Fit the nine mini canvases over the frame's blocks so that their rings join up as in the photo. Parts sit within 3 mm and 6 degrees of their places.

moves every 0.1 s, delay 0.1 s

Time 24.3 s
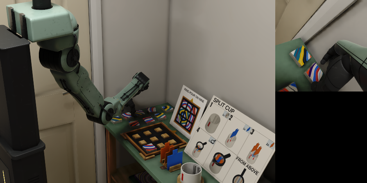C526 R491776759514598514428500569039t520516648i519596650m508552589r487548580e464721659

R500508500
R500503500
hold
hold
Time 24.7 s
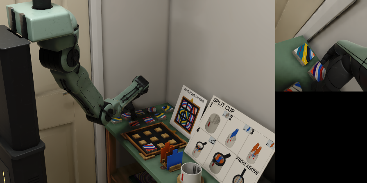C526 R491779758514598514428500570039t520516648i519596650m508552589r487548580e464721659

R500500500
Rt500502500i500498500
Rt500505500i500495500
Rt500508500i500492500
Rt500510500i500490500
Rt500510500i501489500
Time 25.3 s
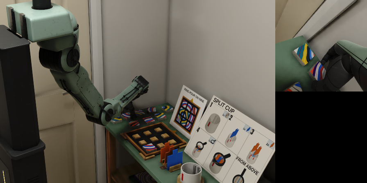C526 R491779758514598514428500570031t520521648i519590650m508552589r487548580e464721659

Rt501500500i500498500
Rt501503499i501494498m500500498r500500498
Rt501508499i501491498m500500496r500500496
Rt500509499
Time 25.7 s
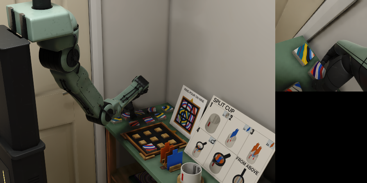C526 R491779758514598514428500570030t520521649i520588650m508552588r487548579e464721659

R500496500t500511499i501491499m500500496r500500496
R500491500500501500500i501490499m500500496r500500497
R501487500500502500500t501511499m500500496r500500497
R502484498500504500500m500500496r500501497
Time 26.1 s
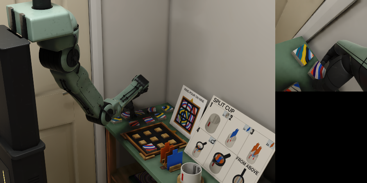C526 R491777758514598514429500570029t519522649i520588650m508552582r487549574e464721658

R506484495500513500500
R509487492500523500500m500500496r500501497
R512493489500531500500
R514496488500535499500m500501498r500501497
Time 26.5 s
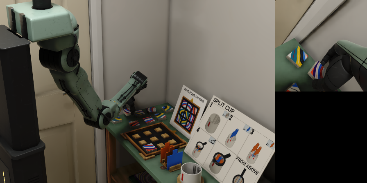C526 R494770756517598510450500586028t519523649i519588650m508552578r487550570e459726651

R515498489500535499500
R515498489500534499500
R514499489500534499500m500501499r500501499
R514499489500534499500
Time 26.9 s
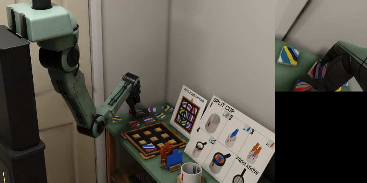C526 R501769750520598500501500600029t519523649i519588650m508553577r487551568e453730645

R515499489500533499500
R516499489499534499500
R515500488499535499500
R516500488499535499500
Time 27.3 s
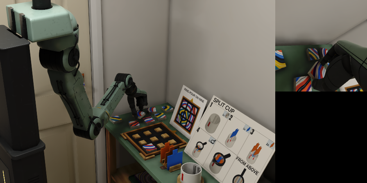C526 R508769744517598489552500586029t519523649i519588650m508554576r487551567e451730646

R517500488499536499500
R518500487499538499500
R519501485499540499500
R519502485499541500500
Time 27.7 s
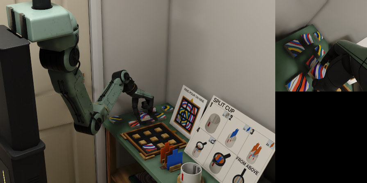C526 R515769738509598482590500544029t519523649i519588650m508554576r487551567e453726654

R520502485499542500500
R520502484498542499500
R520502483498542500500
R520502483499541500500
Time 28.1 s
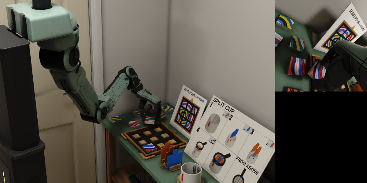C526 R523770731496598481598500481029t519523649i519588650m508554576r487551567e461717667

R518502484499538500500
R516502486499534500500
R512501489499526500500
R507500493499516501500
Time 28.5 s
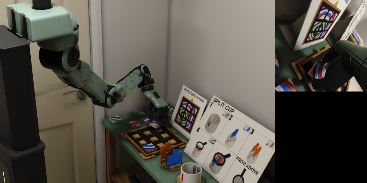C526 R531771725486598486573500432029t519523649i519588650m508554576r487551567e472704677

R503500496499508501500
hold
hold
hold
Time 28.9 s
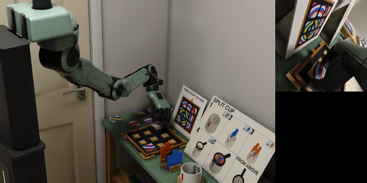C526 R532771723484598486565500424029t519523649i519588650m508554576r487551567e475701678

R500503500500498500500
R500506500501497500500
R500508500
R500507500
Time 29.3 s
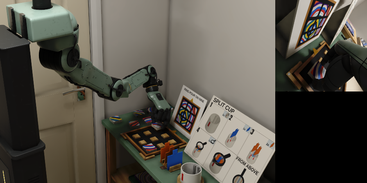C526 R532773723484598486567500426029t519523649i519588650m508554576r487551567e474702678

R500505501
R500504501
hold
hold
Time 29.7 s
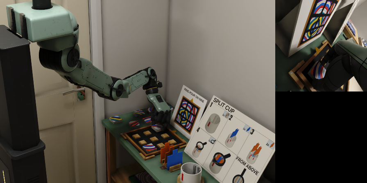C526 R532775723484598487567500426029t519523649i519588650m508554576r487551567e474701678

R500502500t502507499i501492499
Rt500503500i500497500
Rt500499500i500501500
hold
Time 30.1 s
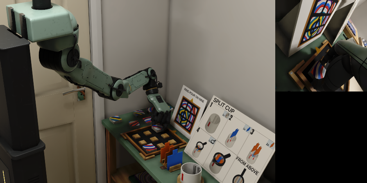C526 R532776723484598487567501426030t519523649i519590650m508554576r487551567e475701678

Rt500498500
Ri501500500
R499500500t500495500i500502500
R499499500t501491500i500506500m500499504r500499503
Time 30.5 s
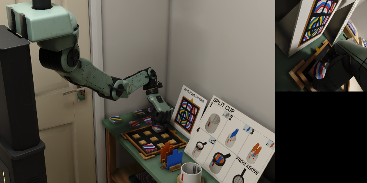C526 R532776723484598487567501426031t519523649i520592650m508554576r487551567e474701678

R500497500t501490500m500499507r500497507
R500495501t501490500i500503500m500500507r500498509
R499492503500499499500i500500499m500500507
R498489507501497498500t500499500i500499500m500500506r500500505
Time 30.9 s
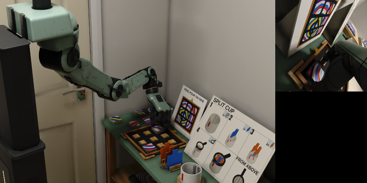C526 R532774724485598487567500426043t519513649i519596650m508553584r487549576e474702678

R494489518504491496500t500503500m500499505
R490490531507485494500t500504500
R489493542510480492500m500500502r500500501
R491495549512477491500
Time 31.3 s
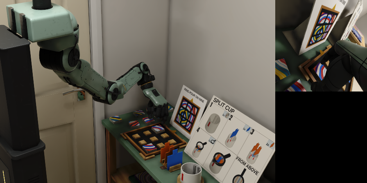C526 R529769737496600495582501442039t519516649i519596650m508552589r487549579e467707677

R498498549514475492500
R507499547516474493500
R518502543517475495500
R526504539517475497500
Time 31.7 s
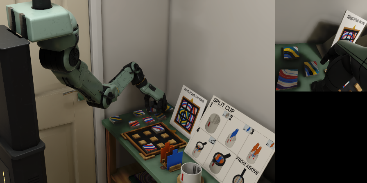C526 R531769759503599516597500478039t519516649i519596650m508553590r487549579e464710674

R531506534516477498500
R533506530515480499500
R529504523513484500500
R522502515510489500500
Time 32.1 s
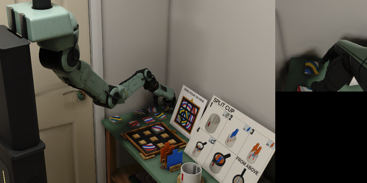C526 R544771774496593535600501509039t519516649i519596650m508553590r487549579e473707673

R513502508506494500500
hold
hold
hold
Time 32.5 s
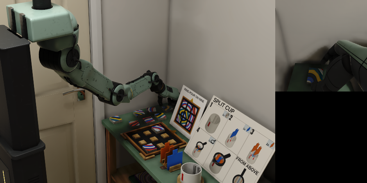C526 R547772776494592540599500515039t519516649i519596650m508553590r487549579e475705674

hold
hold
R501505500500499500500
R501510500
R501513501
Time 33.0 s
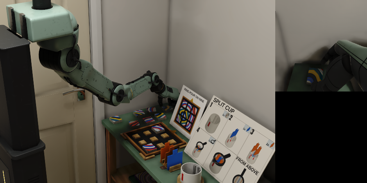C526 R547773776494591540599500515039t519516649i519596650m508553590r487549579e476704674

R501514501
R500511500
R500507499
R500503500
